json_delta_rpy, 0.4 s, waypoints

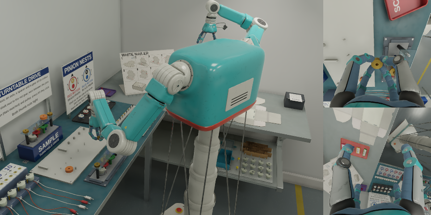R 340 -375 438, 1 1 -100, 0 100 1, 126, tips 0 -73 123, 72 0 123, 0 72 123, -72 0 123. L 369 381 97, -1 0 -100, -30 -95 0, 20, tips 0 17 122, 17 0 122, 0 -16 122, -16 0 122. Base. Camera -705 1066 925, 62 -64 -46, -70 -71 5

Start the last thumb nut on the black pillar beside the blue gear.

{"right": {"position": {"x": 0.4, "y": -0.1, "z": 0.5}, "rotation": {"roll": -0.8, "pitch": 0.4, "yaw": 0.1}}, "left": {"position": {"x": -60.0, "y": -36.5, "z": 20.4}, "rotation": {"roll": -0.4, "pitch": -0.3, "yaw": -0.1}, "grip": 0.04, "thumb": {"thumb_x": 0.0, "thumb_y": -14.4, "thumb_z": -8.1}, "index": {"index_x": -20.8, "index_y": 0.0, "index_z": -11.8}, "middle": {"middle_x": 0.0, "middle_y": 22.1, "middle_z": -13.0}, "ring": {"ring_x": 21.6, "ring_y": 0.0, "ring_z": -12.7}}}
